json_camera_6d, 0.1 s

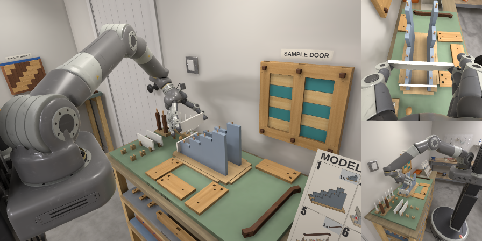R 45 6 1102, 54 81 -23, -75 34 -57, 134, tips 0 -81 176, 30 95 177, 0 75 178, -30 95 176. Base. Camera 647, -11 -91 -41
{"arm": {"position": [0.045, 0.006, 1.102], "rotation": [0.381, -0.476, -0.792, -0.751, 0.341, -0.566], "gripper": 0.134, "thumb": [0.000, -0.081, 0.176], "index": [0.030, 0.095, 0.177], "middle": [0.000, 0.075, 0.178], "ring": [-0.030, 0.095, 0.176]}, "base": [0.000, 0.000, 0.000]}

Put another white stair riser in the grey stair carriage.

{"arm": {"position": [0.059, 0.035, 1.106], "rotation": [0.381, -0.477, -0.792, -0.750, 0.342, -0.566], "gripper": 0.119, "thumb": [0.000, -0.063, 0.179], "index": [0.030, 0.094, 0.177], "middle": [0.000, 0.046, 0.181], "ring": [-0.030, 0.095, 0.177]}, "base": [0.000, 0.000, 0.000]}
